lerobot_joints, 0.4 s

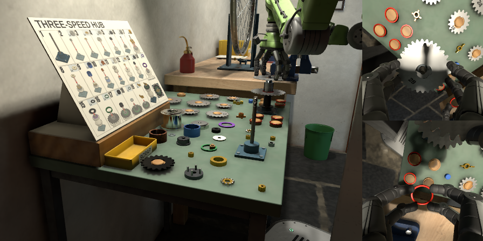R joints -13 -44 52 104 122 145 96, 311 -146 911, 0 0 -100, 78 63 0, 24, tips 19 -21 131, 18 20 131, -18 15 130, -18 -17 131. L joints -49 -40 57 100 109 160 -45, 255 -1 945, 0 0 -100, 92 -39 0, 90, tips 19 54 148, 18 -52 147, -18 -52 147, -18 56 147. Torso joints 783. Base. Camera -244 1046 1111, 64 -71 -30, -74 -67 1
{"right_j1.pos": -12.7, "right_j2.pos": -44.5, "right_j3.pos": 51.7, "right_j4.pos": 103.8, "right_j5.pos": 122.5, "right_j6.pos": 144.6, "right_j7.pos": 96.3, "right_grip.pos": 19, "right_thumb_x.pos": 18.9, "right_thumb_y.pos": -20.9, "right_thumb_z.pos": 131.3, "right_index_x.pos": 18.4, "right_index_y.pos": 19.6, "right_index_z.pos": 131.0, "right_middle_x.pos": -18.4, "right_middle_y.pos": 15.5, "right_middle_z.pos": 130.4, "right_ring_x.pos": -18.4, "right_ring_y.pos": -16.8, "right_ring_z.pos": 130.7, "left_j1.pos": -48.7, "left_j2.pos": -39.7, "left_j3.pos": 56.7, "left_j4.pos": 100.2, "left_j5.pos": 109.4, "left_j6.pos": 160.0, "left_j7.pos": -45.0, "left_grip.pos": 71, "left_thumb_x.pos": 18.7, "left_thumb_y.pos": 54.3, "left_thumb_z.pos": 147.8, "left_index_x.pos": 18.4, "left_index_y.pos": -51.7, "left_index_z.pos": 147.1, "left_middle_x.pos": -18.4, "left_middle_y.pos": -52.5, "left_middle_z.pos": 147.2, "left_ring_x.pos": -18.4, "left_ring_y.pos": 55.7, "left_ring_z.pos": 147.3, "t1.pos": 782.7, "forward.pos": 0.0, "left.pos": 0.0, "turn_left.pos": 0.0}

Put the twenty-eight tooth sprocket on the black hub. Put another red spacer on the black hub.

{"right_j1.pos": -12.7, "right_j2.pos": -44.2, "right_j3.pos": 51.1, "right_j4.pos": 103.9, "right_j5.pos": 122.9, "right_j6.pos": 144.1, "right_j7.pos": 96.8, "right_grip.pos": 8, "right_thumb_x.pos": 18.7, "right_thumb_y.pos": -16.4, "right_thumb_z.pos": 129.1, "right_index_x.pos": 18.4, "right_index_y.pos": 11.2, "right_index_z.pos": 127.2, "right_middle_x.pos": -18.4, "right_middle_y.pos": 13.5, "right_middle_z.pos": 129.4, "right_ring_x.pos": -18.4, "right_ring_y.pos": -13.2, "right_ring_z.pos": 128.2, "left_j1.pos": -48.8, "left_j2.pos": -38.8, "left_j3.pos": 53.3, "left_j4.pos": 101.5, "left_j5.pos": 112.7, "left_j6.pos": 156.3, "left_j7.pos": -41.0, "left_grip.pos": 60, "left_thumb_x.pos": 18.6, "left_thumb_y.pos": 41.7, "left_thumb_z.pos": 148.2, "left_index_x.pos": 18.4, "left_index_y.pos": -30.8, "left_index_z.pos": 146.7, "left_middle_x.pos": -18.4, "left_middle_y.pos": -30.5, "left_middle_z.pos": 146.7, "left_ring_x.pos": -18.4, "left_ring_y.pos": 31.6, "left_ring_z.pos": 147.3, "t1.pos": 784.9, "forward.pos": -0.1, "left.pos": 0.0, "turn_left.pos": 0.0}
